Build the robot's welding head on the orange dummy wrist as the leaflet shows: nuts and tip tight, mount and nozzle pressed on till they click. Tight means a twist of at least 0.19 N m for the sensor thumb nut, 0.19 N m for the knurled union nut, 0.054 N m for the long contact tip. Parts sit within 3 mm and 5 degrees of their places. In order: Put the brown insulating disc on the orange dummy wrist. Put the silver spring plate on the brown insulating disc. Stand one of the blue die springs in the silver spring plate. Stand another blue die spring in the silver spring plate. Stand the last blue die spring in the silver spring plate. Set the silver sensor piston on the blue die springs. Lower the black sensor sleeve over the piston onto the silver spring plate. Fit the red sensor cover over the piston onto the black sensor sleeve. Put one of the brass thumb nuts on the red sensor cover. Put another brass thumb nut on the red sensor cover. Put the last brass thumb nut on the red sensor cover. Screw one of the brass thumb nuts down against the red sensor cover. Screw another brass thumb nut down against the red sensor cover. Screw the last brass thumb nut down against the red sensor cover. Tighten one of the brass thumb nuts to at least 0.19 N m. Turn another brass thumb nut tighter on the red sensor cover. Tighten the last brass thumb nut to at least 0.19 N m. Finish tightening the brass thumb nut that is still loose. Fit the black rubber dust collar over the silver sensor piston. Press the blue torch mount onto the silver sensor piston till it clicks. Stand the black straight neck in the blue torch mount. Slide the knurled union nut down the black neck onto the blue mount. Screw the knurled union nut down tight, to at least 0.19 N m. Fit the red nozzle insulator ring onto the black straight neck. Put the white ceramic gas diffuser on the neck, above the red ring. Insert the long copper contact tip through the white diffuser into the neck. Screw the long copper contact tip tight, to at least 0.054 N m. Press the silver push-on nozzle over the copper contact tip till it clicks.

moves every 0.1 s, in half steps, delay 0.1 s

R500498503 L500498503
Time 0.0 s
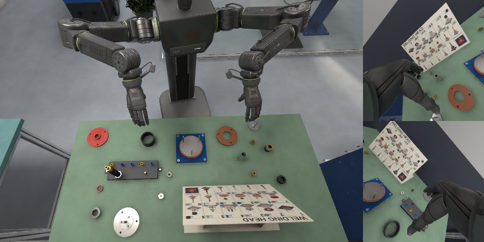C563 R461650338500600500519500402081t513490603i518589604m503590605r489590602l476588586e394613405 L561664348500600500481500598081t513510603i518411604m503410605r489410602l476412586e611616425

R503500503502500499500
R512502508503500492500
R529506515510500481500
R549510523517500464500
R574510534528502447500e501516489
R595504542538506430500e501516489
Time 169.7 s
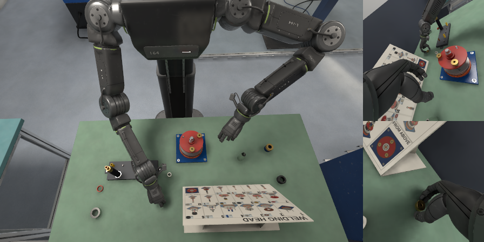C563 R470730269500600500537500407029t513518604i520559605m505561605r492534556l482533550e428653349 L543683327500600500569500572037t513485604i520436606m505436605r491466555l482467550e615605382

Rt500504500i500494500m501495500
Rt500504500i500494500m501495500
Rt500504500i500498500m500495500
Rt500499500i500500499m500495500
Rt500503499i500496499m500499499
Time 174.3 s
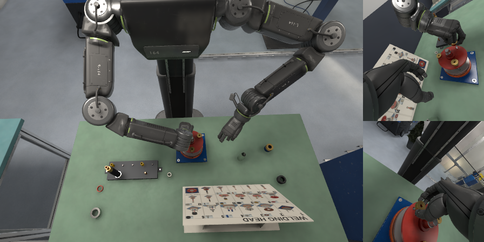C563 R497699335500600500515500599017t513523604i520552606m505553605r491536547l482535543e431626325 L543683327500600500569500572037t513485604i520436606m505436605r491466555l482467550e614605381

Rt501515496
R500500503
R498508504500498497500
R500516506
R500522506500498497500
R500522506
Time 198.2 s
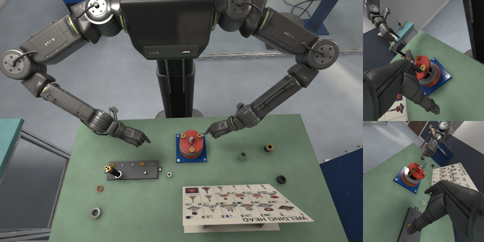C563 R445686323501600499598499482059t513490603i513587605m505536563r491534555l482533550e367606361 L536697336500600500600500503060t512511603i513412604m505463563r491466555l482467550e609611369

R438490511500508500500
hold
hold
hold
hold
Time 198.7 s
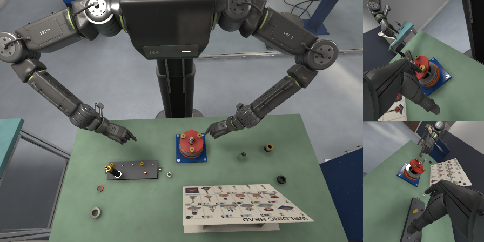C563 R433684325501600499597499476059t513490603i513587605m505536563r491534555l482533550e362602371 L536698336500600500600500502060t512511603i513412604m505463563r491466555l482467550e609612368

hold
hold
hold
R501500502 L501498502
L503498500
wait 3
L500500503
hold
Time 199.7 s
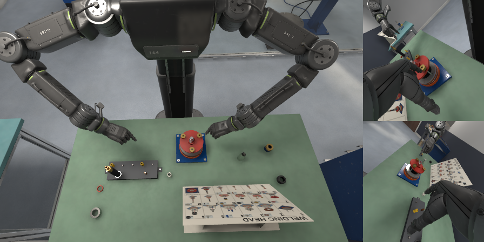C563 R433684325501600499597499476059t513490603i513587605m505536563r491534555l482533550e362602371 L536698336501600500600499502060t512511603i513412604m505463563r491466555l482467550e609611369

hold
L500502503
L500514503
L500528503498500501500
L500538503
L497540503
L489530502
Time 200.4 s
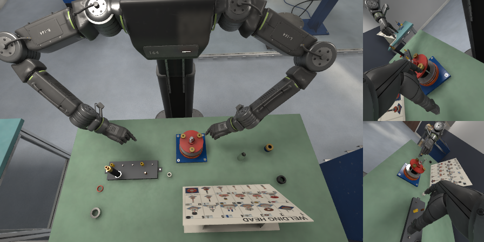C563 R433684325501600499597499476059t513490603i513587605m505536563r491534555l482533550e362602371 L536701336500600500600500502060t512511603i513412604m505463563r491466555l482467550e608613368

L477516498
L471506488
L471500475
L463498476
L458498486e478510466
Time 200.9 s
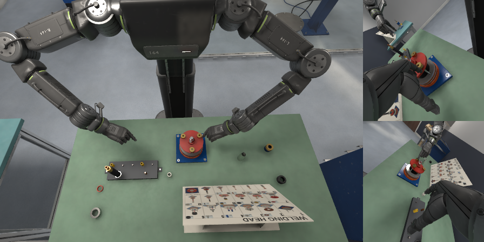C563 R433684325500600499597499476059t513490603i513587605m505536563r491534555l482533550e363602371 L533705334500600500600500502059t512511603i513414605m505463563r491466555l482467550e606617365

L456498507i499493498
L461498528i501491497
L478498545i502489496
L499498554i504490497
L525498544i506497499
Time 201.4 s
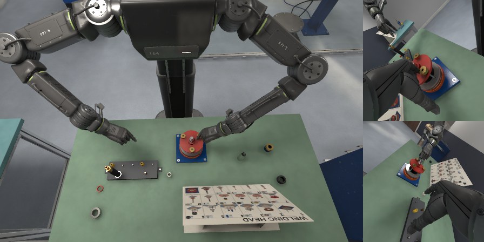C563 R433684325500600499597499476059t513490603i513587605m505536563r491534555l482533550e362602371 L526705334500600500600500503062t512511603i509409602m505463563r491466555l482467550e603619361

L541500523i504501501
L544502496i502503502
L536502474i500504502
L515500463i499505502
L496498456i497507503
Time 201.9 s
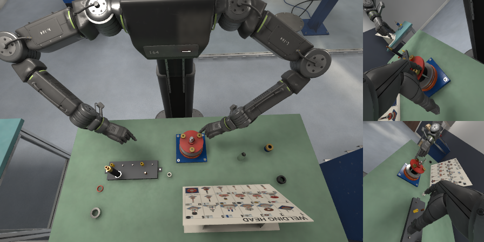C563 R433684326500600499597499476059t513490603i513587605m505536563r491534555l482533550e363602371 L532705338500600500600500502064t512511603i518405602m505463563r491466555l482467550e606616365

L477498461i492508503
L464500470i488508502
L460502490i484506501
L464502505i482503500
L479502518i481500499
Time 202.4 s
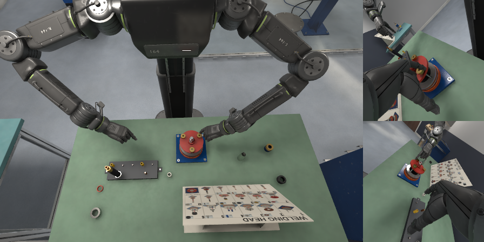C563 R433683326500600499597499476059t513490603i513587605m505536563r491534555l482533550e363602371 L528705336499600501600501499058t512511603i527416605m505463563r491466555l482467550e603618361

L501500526i482501499
L528500526
L544500517i492507500
L556500497i496510502
L554500477i497514504
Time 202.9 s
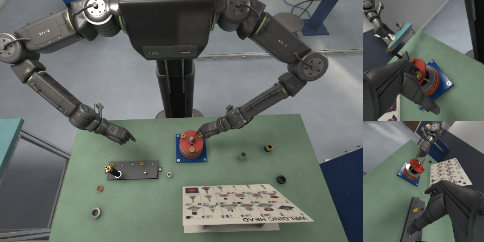C563 R432684325501600499597499476059t513490603i513587605m505536563r491534555l482533550e362602371 L528705339500600500600500501064t512511603i508404600m505463563r491466555l482467550e605618364

L531500457i496516504e498490489
L498500449i494518504e485500471
L472500455i492518504
L458504467
L456506485i487511501
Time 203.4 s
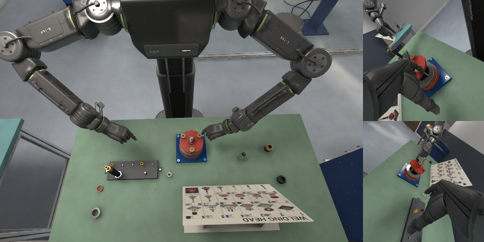C563 R433683326500600499597499476059t513490603i513587605m505536563r491534555l482533550e363602371 L532704336499600501600501499059t512511603i519415605m505463563r491466555l482467550e605616363

L459510498i486505499
L469512501499492496500i485498497
Li486491496
Li489478496
Li489473497
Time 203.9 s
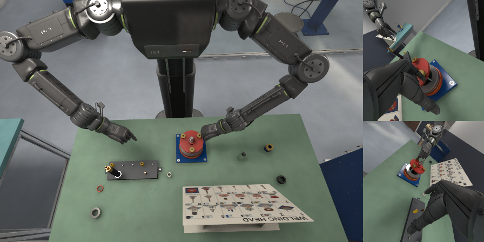C563 R433684325500600499597499476059t513490603i513587605m505536563r491534555l482533550e363602371 L526704336498600500600502501044t512511603i512444606m505463563r491466555l482467550e603617360

Li489469495
Li489466494
Li489463491
L489504502i489461490
L493504514i490458488
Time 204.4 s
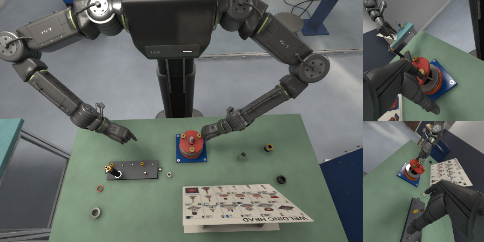C563 R434684325500600499597500476059t513490603i513587605m505536563r491534555l482533550e363602371 L527704336498600500600502502046t512511603i512440607m505463563r491466555l482467550e603617361

L499504527i491456486
L512504529i491455484
L523504517i493457483
L526502493i494462483
L523498469i497472486
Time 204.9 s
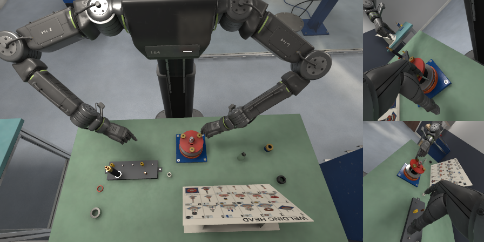C563 R434684326500600499597500476059t513490603i513587605m505536563r491534555l482533550e362602371 L530705340499600500600501502057t512511603i510419604m505463563r491466555l482467550e605616364

L512496455i496488492
L497496450i494501500
L478500466i498510507
L464498483i501514509e480508467
L460498508i503514509
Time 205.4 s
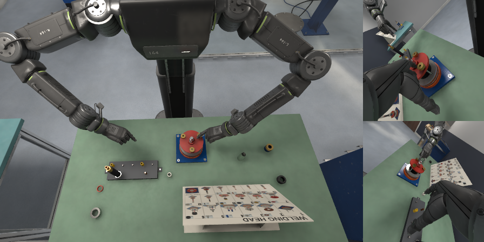C563 R433684325500600499597499476059t513490603i513587605m505536563r491534555l482533550e362602371 L531705333499600500600501502069t512511603i508395594m505463563r491466555l482467550e604616362

L464498529i504510506
L483498541
L505500546i503505502
L527500537i503505503
L542502521i503506503
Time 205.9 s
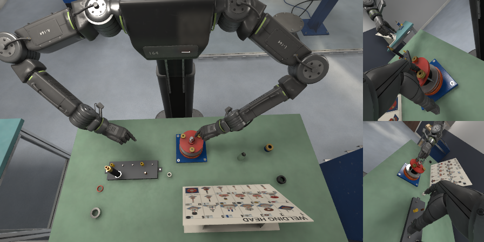C563 R433684325501600499597499476059t513490603i513587605m505536563r491534555l482533550e362602371 L526705337499600500600501503063t512511603i511407602m505463563r491466555l482467550e603617360

L551502498i502508503
L551502477i500509503
L525500462i499506502
L492498457i498501500
L465498469i499497499
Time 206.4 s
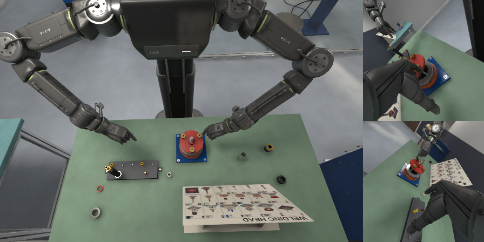C563 R433684325500600499597499476059t513490603i513587605m505536563r491534555l482533550e363602371 L534705337499600500600501502059t512511603i514414605m505463563r491466555l482467550e606615364

L454498484
L454498508i500495498e481508472
L461498528i500491497
L480498544i502490497
L501498550i504491497
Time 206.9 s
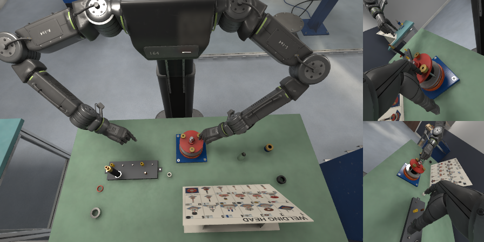C563 R433684325500600499597499476059t513490603i513587605m505536563r491534555l482533550e362602371 L527705333499600500600501503058t512511603i510416604m505463563r491466555l482467550e603616358

L523498541i505496499
L539500524
L543502497i501503501
L537500476i500504501
L517500462i499505502
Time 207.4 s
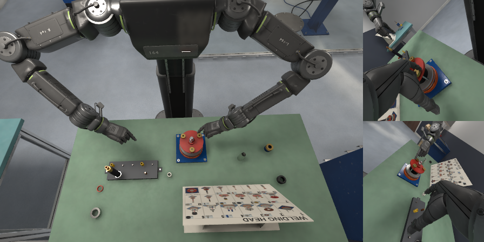C563 R433684326501600499597499476059t513490603i513587605m505536563r491534555l482533550e362602371 L530705339499600500600501502063t512511603i516406602m505463563r491466555l482467550e605615363

L496498456i497508503
L477498461i492511504
L462500472i488512503
L461502489i484510502
L462504501i483507501
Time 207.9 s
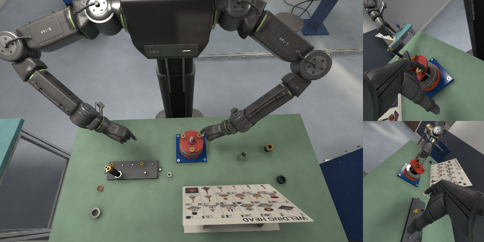C563 R433683326500600499597499476059t513490603i513587605m505536563r491534555l482533550e363602371 L530704336499600501600501500059t512511603i527415605m505463563r491466555l482467550e604615360

L473504502i482504500e492502488
Li483501499
hold
Li489503498
Li493506499
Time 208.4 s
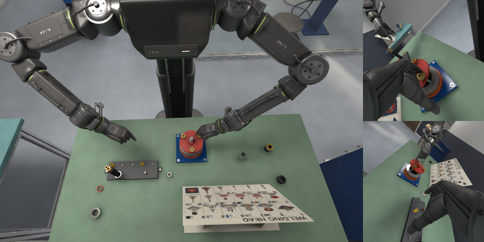C563 R433684326501600499597499476059t513490603i513587605m505536563r491534555l482533550e362602371 L524705336499600500600501500058t512511603i511417605m505463563r491466555l482467550e602616357

Li495506500
hold
L505500506i496508501
L510500515i497510502
L519500528i498511502
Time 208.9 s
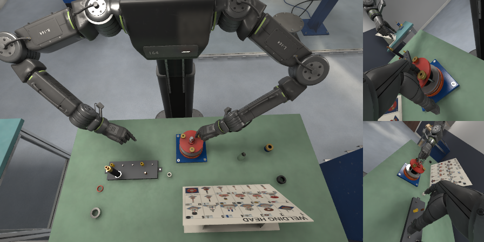C563 R433684325501600499597499476059t513490603i513587605m505536563r491534555l482533550e362602371 L524705336499600500600501502059t512511603i509414604m505463563r491466555l482467550e602616357

L535500531
L547502523i499514503
L557502501i500516504
L558500476i500516504
L531500457
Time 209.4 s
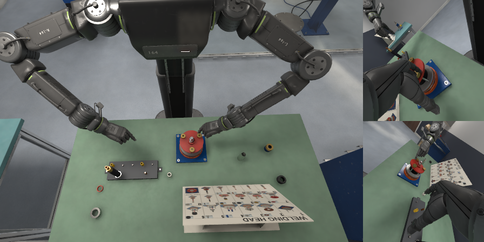C563 R433684326501600499597499476059t513490603i513587605m505536563r491534555l482533550e362602371 L530705340499600500600501501060t512510603i512412604m505463563r491466555l482467550e605614362

L495500454i502494499
L466498466i502488498
L453498485i502489498
L456498507i502494499
L463498527i502496499e488506484
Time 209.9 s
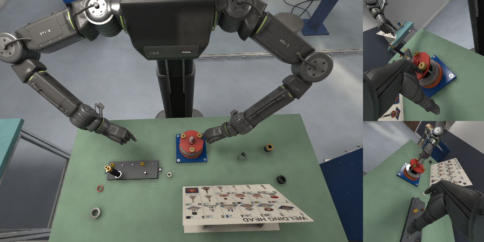C563 R433684325501600499597499476059t513490603i513587605m505536563r491534555l482533550e363602371 L530705332499600500600501502059t512511603i511415605m505463563r491466555l482467550e603615359

L481498543i503493498e499500498
L498500552
L522500547i506498500
L539502533i507503502
L545502503i504505503
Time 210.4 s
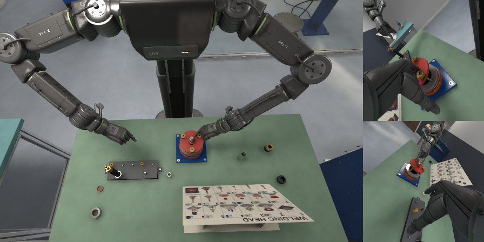C563 R433684325501600499597499476059t513490603i513587605m505536563r491534555l482533550e362602371 L526705338499600500600501503064t512511603i512405601m505463563r491466555l482467550e603615359

L540502479i501505502
L518500463i501502501
R500500500 L497498457
L476498463i495503501
L462500472i491501500
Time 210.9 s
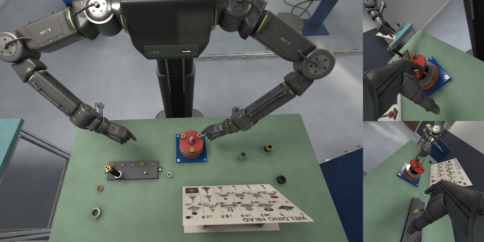C563 R433684326500600499597499476059t513490603i513587605m505536563r491534555l482533550e363602371 L532705336499600501600501501060t512511603i524412605m505463563r491466555l482467550e605613360

L457502493i489494498
L460502518i492487496
L473500539i495480494
L492498552i497476493
L509498553i498473491e513494518
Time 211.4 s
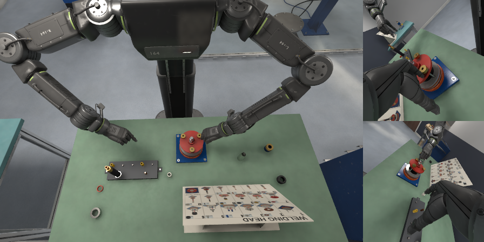C563 R434684325500600500597500476059t513490603i513587605m505536563r491534555l482533550e363602371 L528705333499600500600501503052t512511603i510429607m505464563r491466555l482467550e602614357

L522498547i499470489e514486517
L531498521i500466487
L536498487i501469486
L533498474i503476488
L523498478
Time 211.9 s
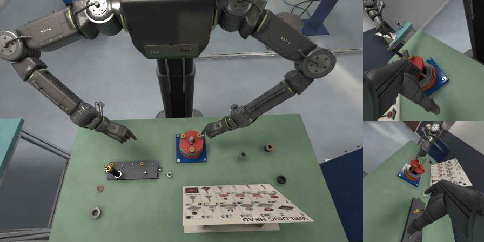C563 R433683327500600499597499476059t513490603i513587605m505536563r491534555l482533550e362602372 L533705339500600500600500503062t512511603i512409603m505463563r491466555l482467550e605612361

L514496488
L506496495i494492494
Li494495496
Li494499498
Li495501500
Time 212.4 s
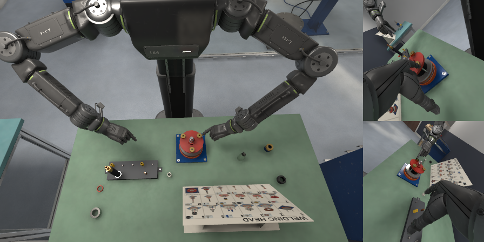C563 R433684325500600499597499476059t513490603i513587605m505536563r491534555l482533550e362602371 L537705336500600500600500502067t512511603i516399598m505463563r491466555l482467550e606611362

Li495503501
Li497505502
Li500508504
Li502508504
Li503506503
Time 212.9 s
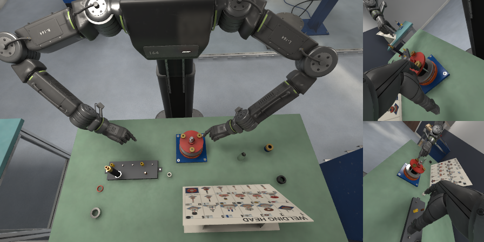C563 R433684325501600499597499476059t513490603i513587605m505536563r491534555l482533550e362602371 L536705336499600500600501502064t512511603i510405600m505463563r491466555l482467550e606611362

Li502503502
hold
L491500502
L480500501500498500500
L472500492
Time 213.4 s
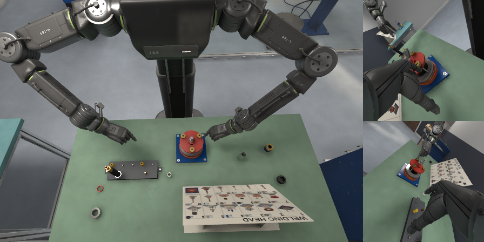C563 R433684325501600499597499476059t513490603i513587605m505536563r491534555l482533550e363602371 L536705336499600500600501502061t512511603i513410604m505463563r491466555l482467550e606611362

L470498478
L466498473
L460498479e473506460
L456498498
L457498521i500492497
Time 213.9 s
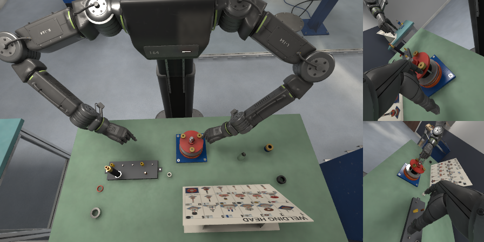C563 R433684325500600499597499476059t513490603i513587605m505536563r491534555l482533550e363602371 L531705333499600500600501503058t512511603i513417606m505463563r491466555l482467550e603613357

L472498538i501491497
L491498550i503491497
L515500551i505494498
L536500535i506499500
L545500512i505503502e519488526
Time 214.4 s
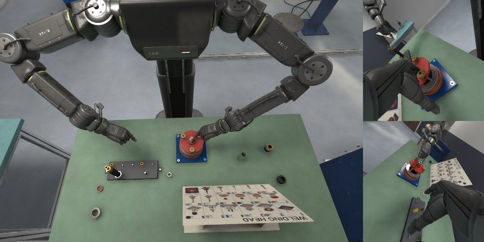C563 R433684325501600499597499476059t513490603i513587605m505536563r491534555l482533550e362602371 L526705337499600500600501504064t512511603i510405601m505463563r491466555l482467550e602613356

L542502485i502504502e513494518
L527500466i500503501
L505500456i499503501
L486500459i494504501
L468500467499498498500i490503501
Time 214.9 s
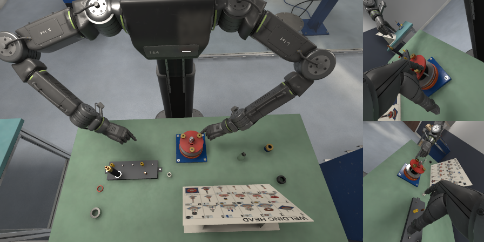C563 R433684326500600499597499476059t513490603i513587605m505536563r491534555l482533550e363602371 L532705337499600501600501502062t512511603i524409603m505463563r491466555l482467550e604612359

L462502483i485501500
L460504500i482497498
L472504514i481494497
L490502522i481490495
L514500522i483493496
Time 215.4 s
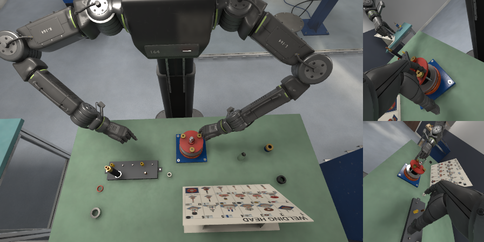C563 R434684326500600499597499476059t513490603i513587605m505536563r491534555l482533550e363602371 L526705337499600501600501500058t512511603i521416606m505463563r491466555l482467550e602614355

L535500520i488499497
L552500505i493502499
L558500487i495507502
L551500477i496513505e511480509
Li498521509
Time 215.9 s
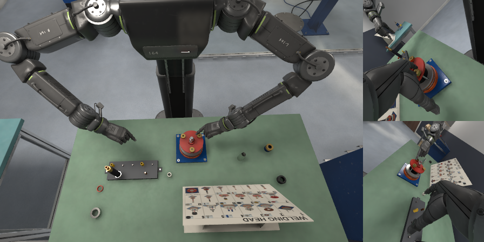C563 R433684326501600499597499476059t513490603i513587605m505536563r491534555l482533550e362602371 L531705339500600500600500502069t512511603i508395594m505463563r491466555l482467550e604612359

Li499520508
Li500522508
Li501523509
Li501525509
Li502526508
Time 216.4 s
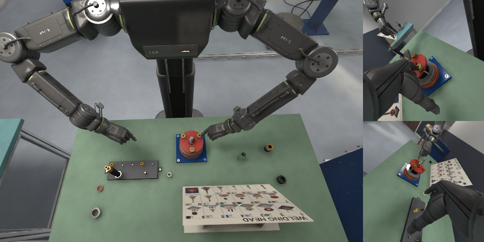C563 R433684326501600499597499476059t513490603i513587605m505536563r491534555l482533550e363602371 L534704336498600500600502502065t512511603i508402599m505463563r491466555l482467550e606610360

L501510492i503523507
L486512478i503522506
L471512472i503522506
L461516476i502519504
L459518493i502514503
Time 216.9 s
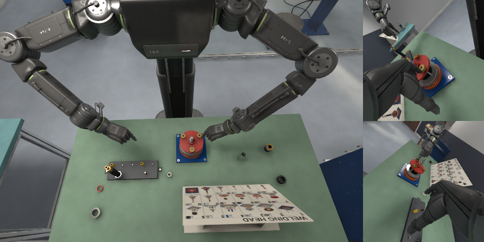C563 R433684326500600499597499476059t513490603i513587605m505536563r491534555l482533550e363602371 L532703334496600500600504502059t512511603i511415605m505463563r491466555l482467550e604610358

L465522514i502510502
L479524531i502505501
L500524543i502501500
L523524539i503499500
L539524530i504498500
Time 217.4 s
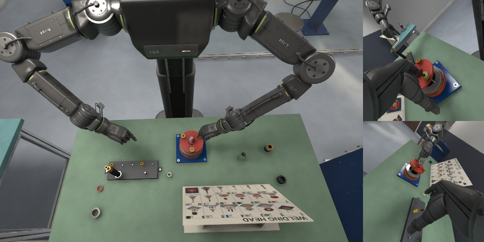C563 R433684325500600499597499476059t513490603i513587605m505536563r491534555l482533550e363602371 L525702336496600499600504503055t512511603i510422606m505463563r491466555l482467550e602611355

L546520510i506499500e511500519
L545516490i507503502
L532512473i508509504
L513510463i506513505
L494510466i503517506
